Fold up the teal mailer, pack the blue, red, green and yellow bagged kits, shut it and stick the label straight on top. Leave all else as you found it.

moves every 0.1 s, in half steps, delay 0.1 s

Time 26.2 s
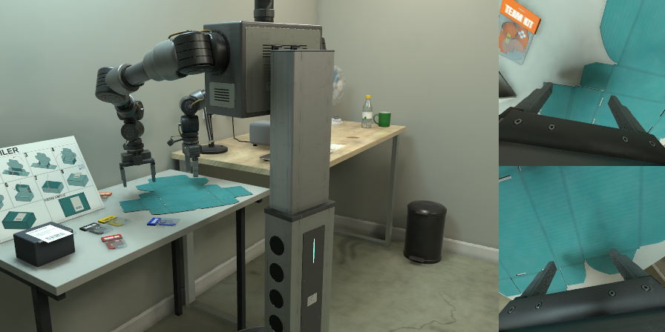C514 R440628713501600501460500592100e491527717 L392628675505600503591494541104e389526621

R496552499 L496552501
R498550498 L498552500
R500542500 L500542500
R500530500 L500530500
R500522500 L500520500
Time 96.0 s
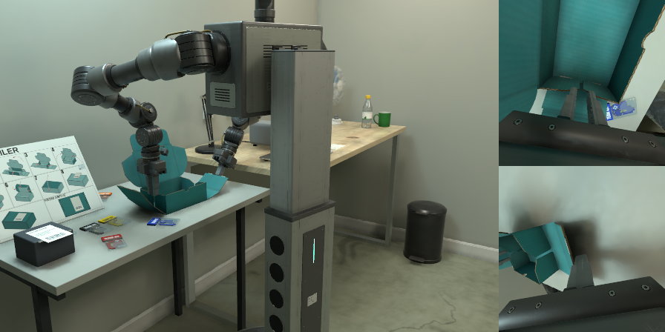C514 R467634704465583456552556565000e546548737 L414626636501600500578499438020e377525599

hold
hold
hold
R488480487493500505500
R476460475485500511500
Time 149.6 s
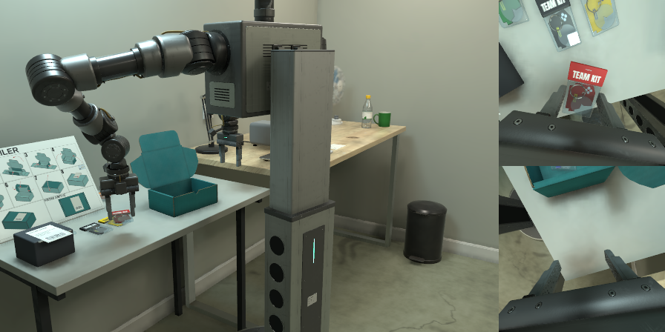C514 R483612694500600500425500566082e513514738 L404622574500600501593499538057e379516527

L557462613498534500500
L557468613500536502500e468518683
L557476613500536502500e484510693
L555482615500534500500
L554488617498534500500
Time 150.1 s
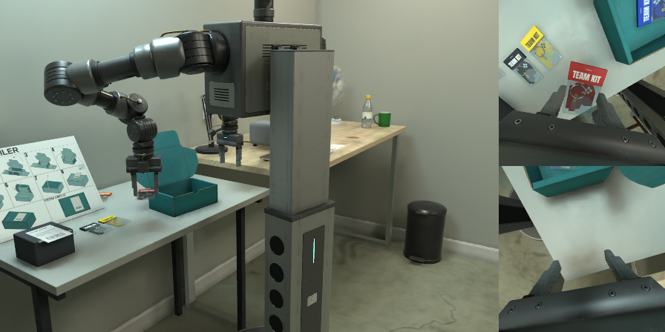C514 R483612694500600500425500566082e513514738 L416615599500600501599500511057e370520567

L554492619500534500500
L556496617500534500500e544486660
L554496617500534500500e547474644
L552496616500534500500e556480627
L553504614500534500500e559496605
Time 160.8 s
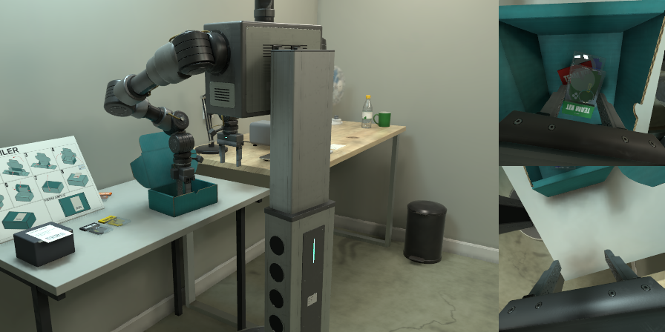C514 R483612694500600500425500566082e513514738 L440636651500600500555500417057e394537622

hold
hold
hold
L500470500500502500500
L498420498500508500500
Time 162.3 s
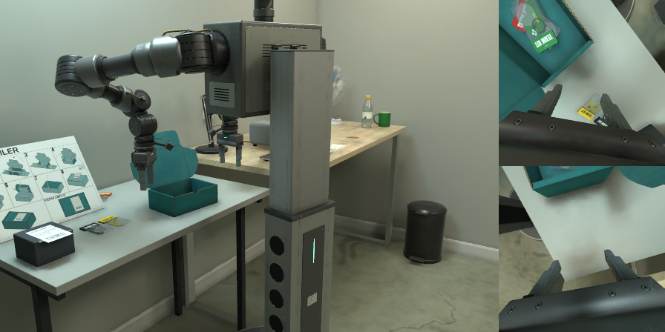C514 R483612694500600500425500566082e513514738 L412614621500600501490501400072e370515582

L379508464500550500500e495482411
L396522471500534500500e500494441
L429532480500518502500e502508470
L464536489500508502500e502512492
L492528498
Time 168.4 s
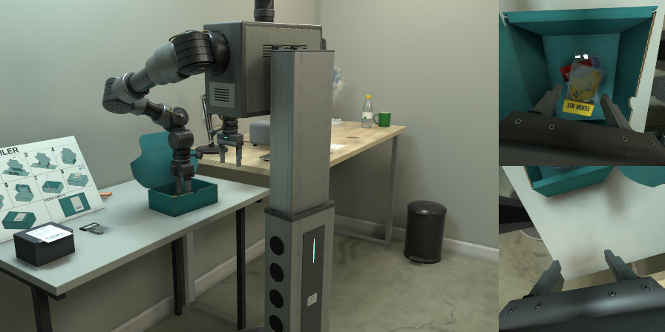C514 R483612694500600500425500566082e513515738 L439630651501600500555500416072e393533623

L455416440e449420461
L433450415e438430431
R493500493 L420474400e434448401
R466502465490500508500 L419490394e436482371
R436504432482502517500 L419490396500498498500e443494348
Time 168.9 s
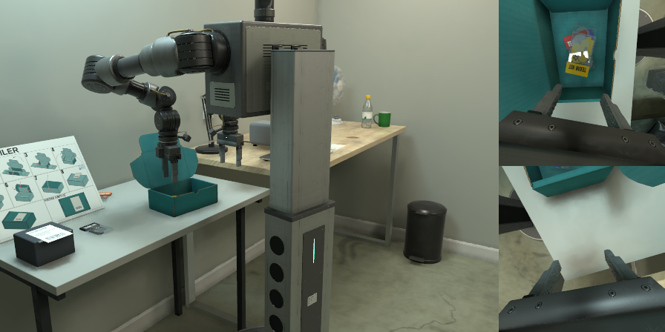C514 R483613694500600500425500566082e513515738 L428612636500600501554501416072e379516610

R426504420478502520500 L427492404505492483500e448494302
R430502423480500518500 L434494411513486468500e465488267
R435510428480500518500 L429494427519482455500e492484262
R433530427478500520500 L412492450524480450500e514480295
R446538442480500518500 L398490488527478446500
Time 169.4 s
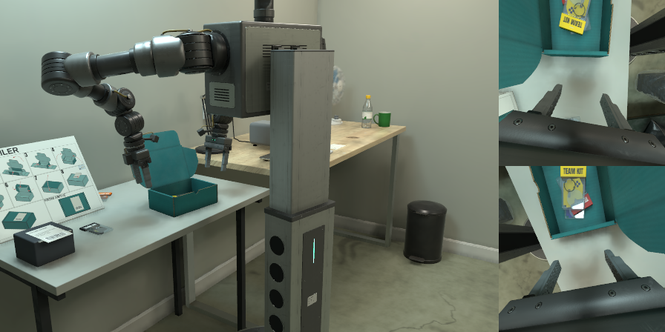C514 R466614677486598484426500567082e509522734 L409611613519598508561495421072e369513561

R471526472487502512500 L396492539527476444500
L400494580528476442500
L404496595528476442500
R500500502 L419498600527476444500
L451500604527476444500
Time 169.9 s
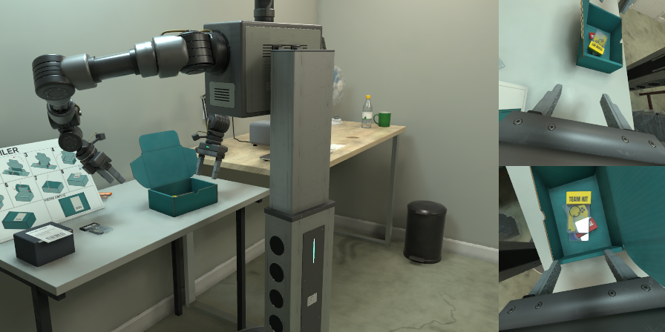C514 R459619669478594475426500568082e510530732 L384609623557574537570481431072e371517553

L493504605522482453500
L533506592511490474500
L551506573
L546506548
L529502528500498500500
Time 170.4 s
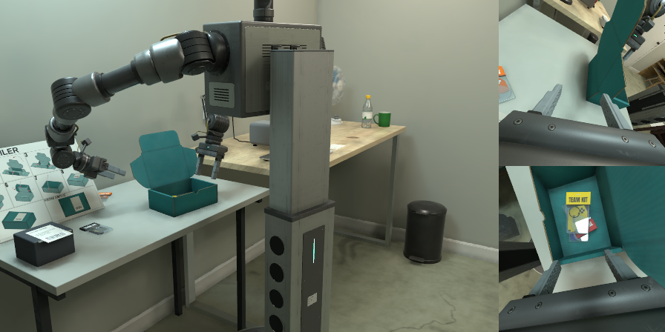C514 R459619669477594475426500568082e510530731 L383610646570547553570468436072e374532571

R500500498
L502500502
hold
hold
hold
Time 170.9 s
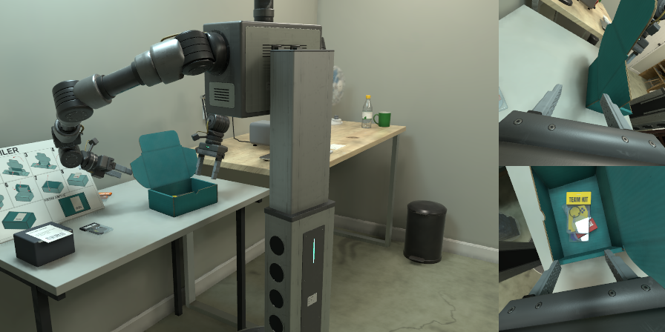C514 R459619669477594475426500568082e510530731 L386610649570547554570468437072e374534571

hold
R502514498 L499506504497500495500
R503526496 L499510506493502493500
R502530498 L498508508
R502522500 L504500503500500500500
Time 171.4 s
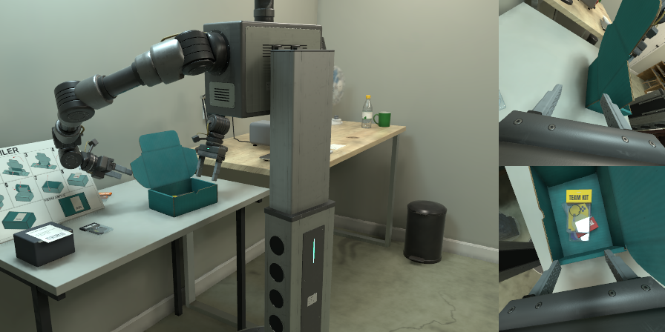C514 R459621669478594475426500568082e511532731 L386611650571546553570466437072e375534574

R502512500 L520484482515500517500
L536468462530500533500e491474372
L542462455540500545500e499470353
L547466460540500543500e509476373
L546480473527500528500
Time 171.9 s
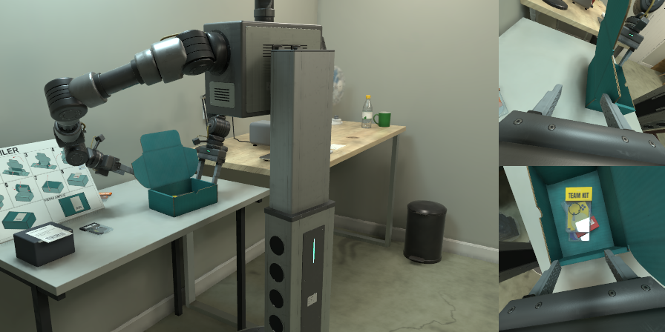C514 R459623669477594475426500567082e511534731 L392607645563550560573489433072e374531556

L547492481
L549500491
L549502502
L548500516
L544500527
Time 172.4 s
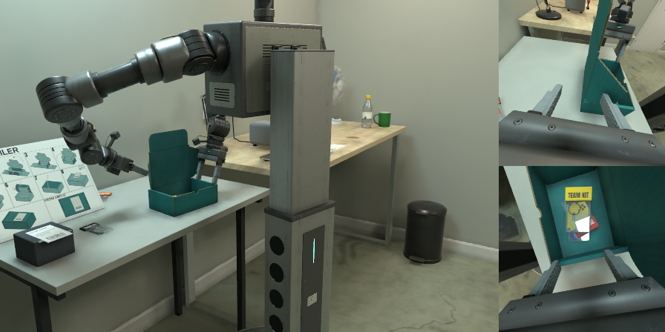C514 R459623668477594475426500567082e511534731 L403605641556550566574506433072e376530544

L537498538
L530500543
L522500545
L516500542
L509498528
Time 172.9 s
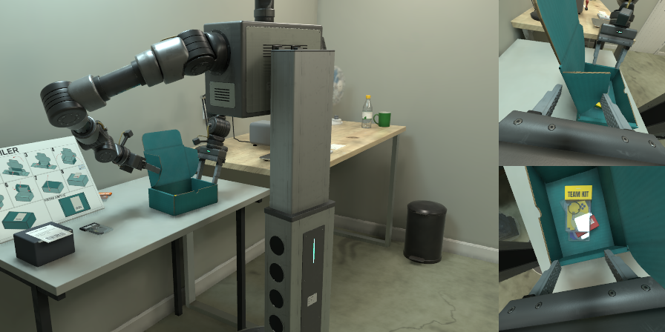C514 R460623669477594475426500567082e511533731 L412605648557549566573505432072e376534550

hold
hold
hold
hold
hold
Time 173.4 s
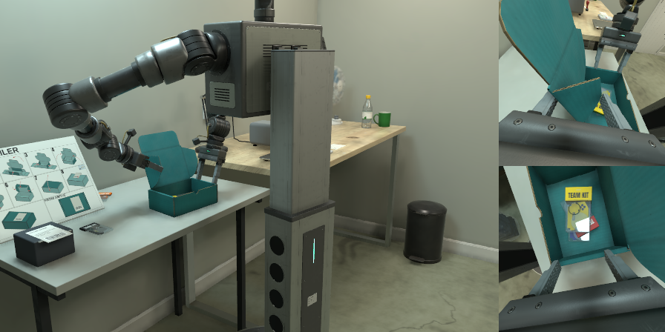C514 R459623669477594475426500567082e511534731 L414604652557549566573505432072e376535552

L498502502
L497502504
hold
hold
hold
L504500499500498502460
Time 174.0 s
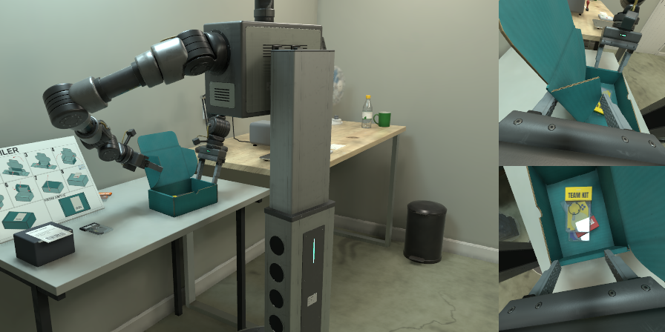C514 R459623669477594475426500567082e511534731 L413604653557549566573505432072e376535553

L509502494502498502460
L512502490502500502460
L512502490502500502490
L510502492502500502460
L512502492504500503490
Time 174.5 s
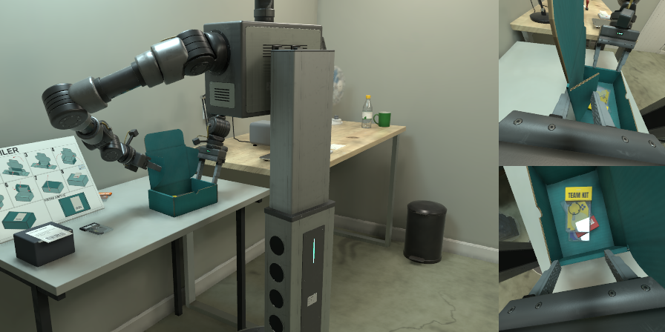C514 R459623669477594475426500568082e511534731 L415605651555550567574508433042e377535551

L507500495502500500460
L504500499500500500490
L500500502500500500490
L500502502500500500493
L500502502500500500490
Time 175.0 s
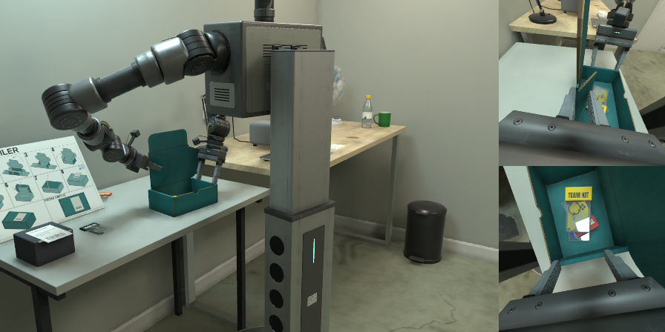C514 R459623669477594475426500568082e511534731 L417605650555550567573509433027e377535549

L500500500500500500490
L498500500500498500495
L498500502500498500494
L500500502500500500494
L498500502
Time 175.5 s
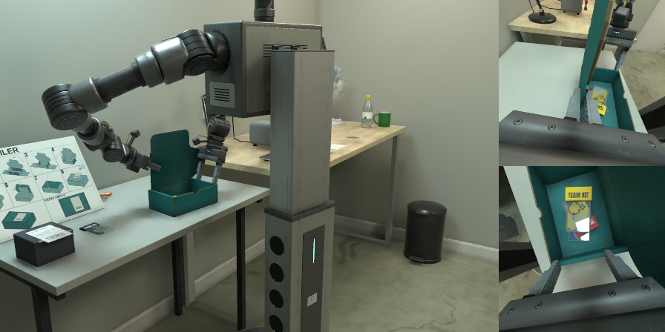C514 R459623669477594475426500567082e511534731 L417605650556550566573508432007e377535549

hold
R500502500502500500460
R500486500502500500460
R517460518495500505460
R543436549485500515500e603464567
R559430583475500522460e662462585 L502500500504498503500
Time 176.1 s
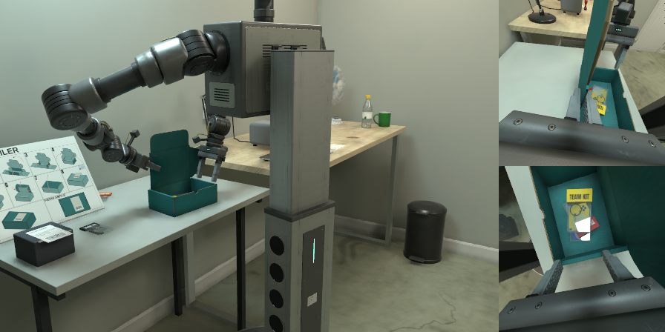C514 R460620669476594474426500568068e513532733 L416605650556549567573508432007e377535549

R552438606471500525460e681466573 L508500500505498507500
R509448610473500523461e634472543 L509502498506500509500
R451456602480500518500e555472519 L505504493508500510500
R405464559487500512500 L502504492509500508500
R389478496 L500504492509500508500
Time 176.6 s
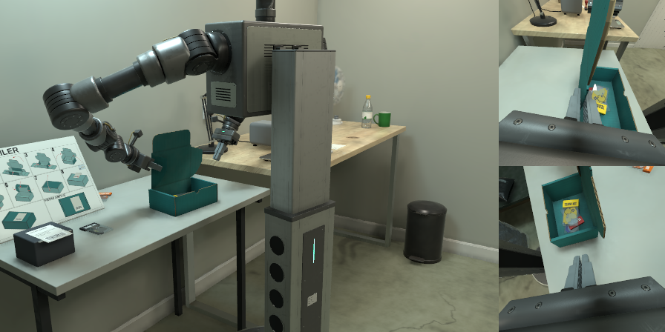C514 R466605693460581457426500568000e544523747 L418605650553550569573515433007e377535548

R422492452 L501502494507500507500
R483502444
R522506439
R532508441
R523510443e503518496
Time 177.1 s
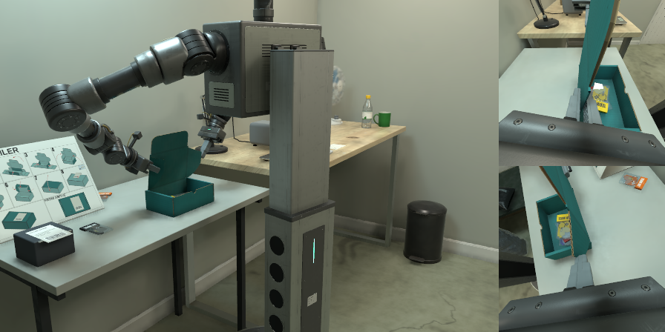C514 R453603689460580456426500568000e534525744 L416605647550549571573521435008e378535544

R513510444 Le496498509
R498506440
R483504444
R481506453 L507500497507500505500
R496510471 L514504493517500518500
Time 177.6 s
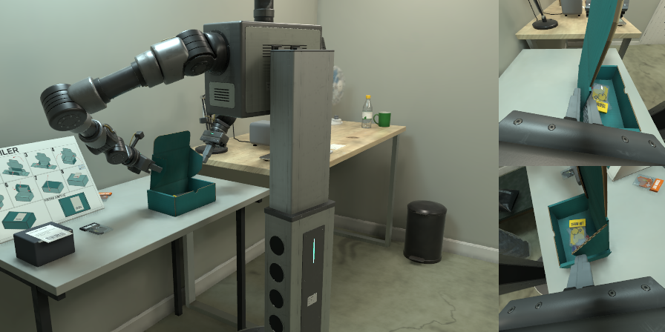C514 R456605674459579455426500568000e531529742 L418605648550549571573521434008e378535546

R513516478 L519508485527500528500
R522526482 L524514480533500537500
R522534482 L525516478537500540500
R518538483 L525520478537500540500
R515540487 L520524482537500540500
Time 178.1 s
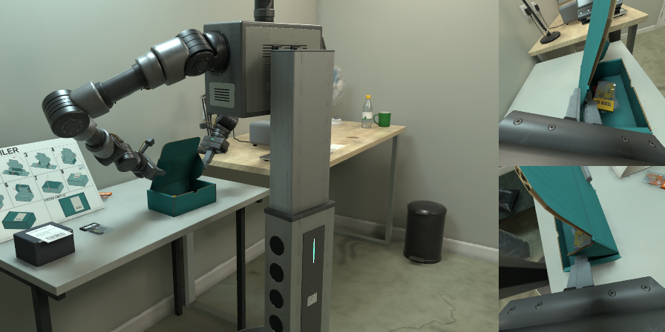C514 R457610669459579455427500568000e530535739 L422607645541544580565547441008e382539539

R510540490 L518526483535500538500
R522516502504500503500 L515522489529500530500
R545470521511500506500e540474524 L507512493515500517500
R552422527517502507500e538440536
R538390505519502508500e504424531
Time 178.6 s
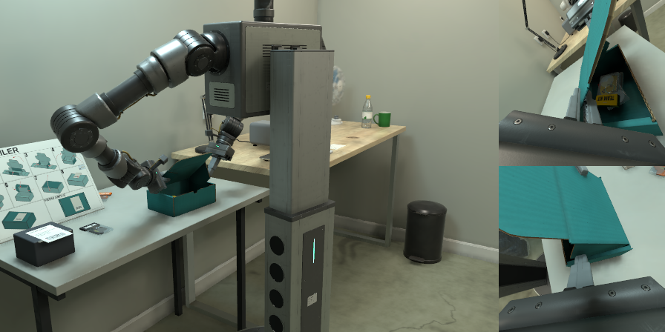C514 R463615668457580457426497568000e535538740 L426612641530530591546579459008e388548535

R506390471520500510500e443426509
R470412437520500510500
R440446411521500508500
R421476397519502508500
R415496393519502508500
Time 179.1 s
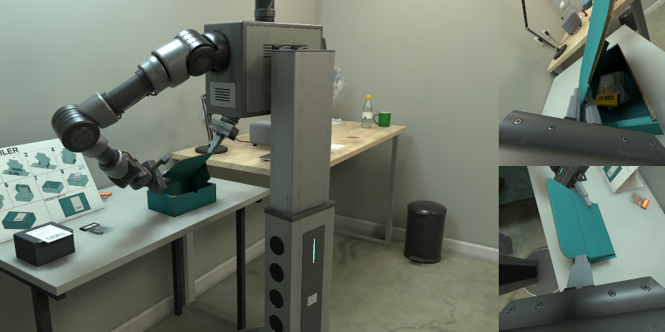C514 R463592659450582472428479567000e517522738 L427612641529531591545579459008e388548535

R415500393520502510500e328466350
R440506411517500507500e373474369
R483514440
R516530469
R526542481
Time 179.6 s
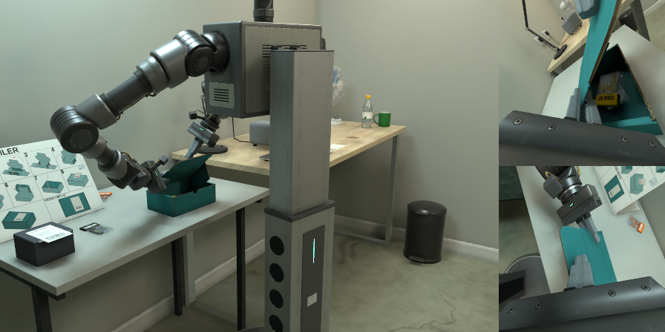C514 R446593637445582483430466563000e482517709 L426612641530530591545579459008e388548535

R523554488500500500500 L501500506
R513560494 L499498504502498500500
R504562501e533558517 L498498500504498501495
R494554509 L500496500506498501495
R489550516 L502498500504500501495
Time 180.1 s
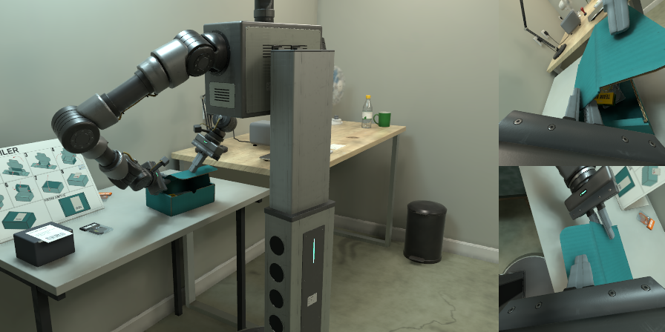C514 R450605633444581484431465563000e485530708 L426613641529531591543580459010e388548535

R483544523 L504498501504500501500
R478540526 L504498499506500501500
R476534526 L507500497508502502500
R482530519 L509504494511502506500
R496524507 L510508492514502511500
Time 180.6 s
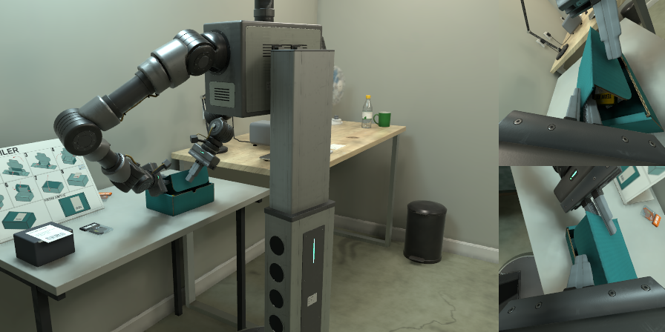C514 R446614637444582483431466563000e491536712 L426614641526528592540584463007e390550535

R511522496 L510514492517502516500
R521520486e504520493 L510518492520502520500e519530508
R516518483e500518488 L510520492520502520500
R501516484e496514487 L507516493513502515500
R490516488e496512487 L505512495507502507500
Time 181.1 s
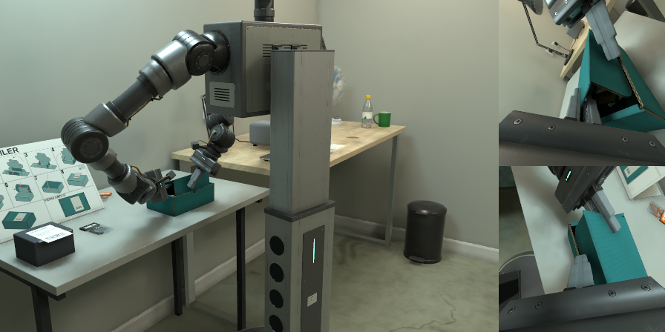C514 R448619635445582484430466563000e492540710 L428617640523517596526594477007e394556536

R490514490
R493514495
R496516499
R500514502
hold
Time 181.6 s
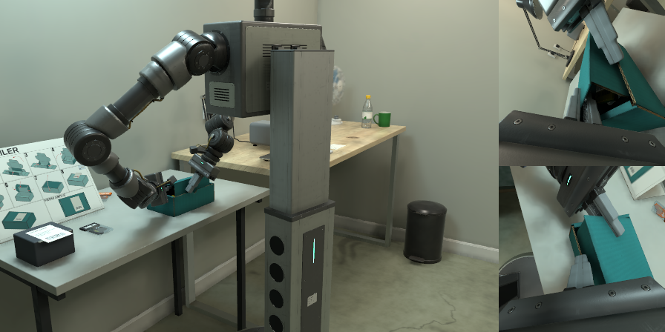C514 R446622633445582484431466563000e492543708 L428618639523515596523595479007e395558536

hold
hold
L502502500500500498507
hold
hold
hold
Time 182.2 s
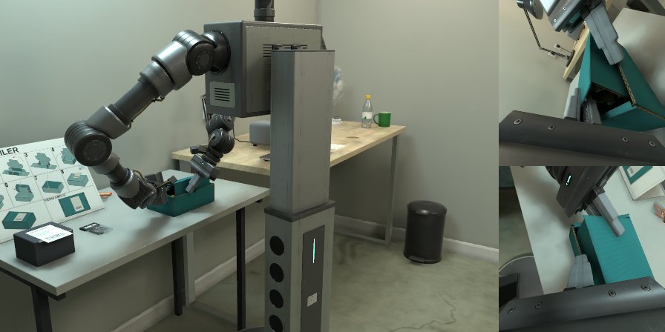C514 R446623633444581484431465563000e492543708 L428618639523515596523595480011e395558536

L498500491
L493496472
L486492448
L480488429
L470478437496502507500
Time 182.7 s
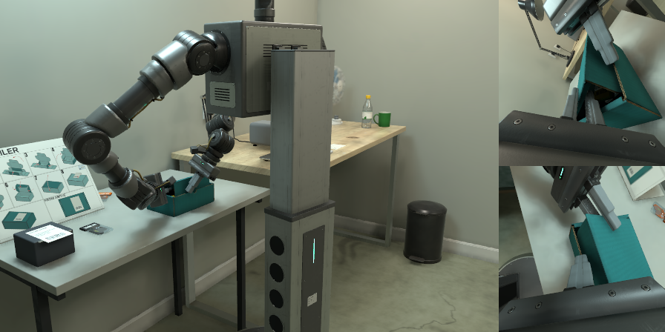C514 R446623633444581484431465563000e492543708 L428617634523515596523595480015e395556533

L454460462490506518500
L462448509484510529500
L488454549480514537500
L522470572481514535500
L548486577486510528500e482514551
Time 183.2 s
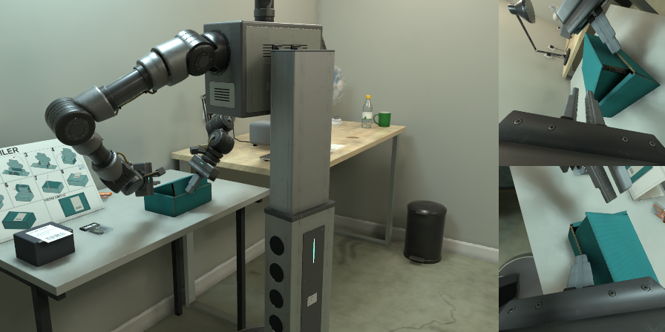C514 R446623633444581484431465563000e492543708 L421608630524528593505595470014e388541527

L554504556491506516500
L541522520495502507500
L524530494
L515530487500500500500
R510500502 L511526488
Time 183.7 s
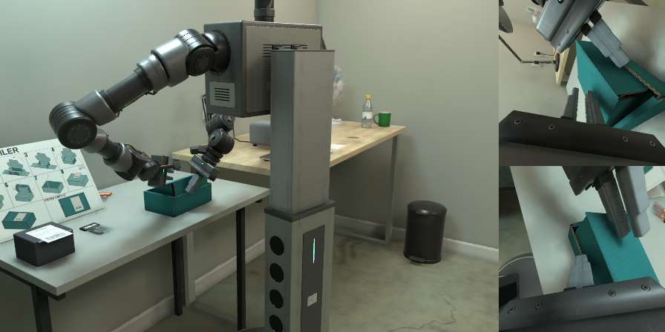C514 R446623633444581484431465563000e492543708 L431609640524538589490592463014e387546535

R525482499 L510528490
R545462509e508486522 L508528491
R563450531e519474547 L508528491
R573446551e528462563 L507528493
R573446562e536458566 L505526497
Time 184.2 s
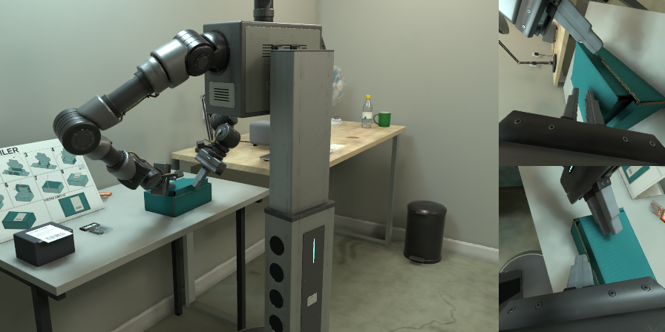C514 R452618634445582484431466563000e494541712 L433615638524537589490593464014e389550535

R557458550e531466551 L504524499
R529478526e516482530 L502520498
Re502494509 L500514500
hold
hold
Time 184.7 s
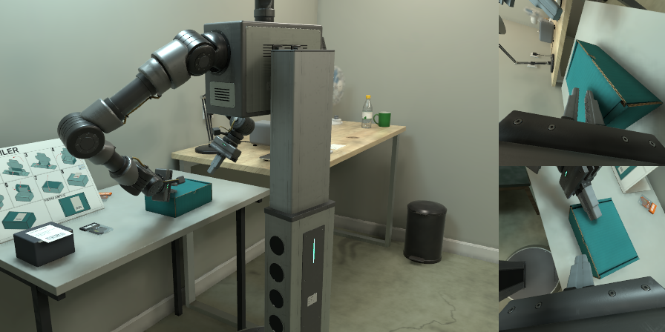C514 R466608644445582483431466563000e500534722 L434620637524537590490593464012e391553536

hold
hold
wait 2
R498500502
hold
hold
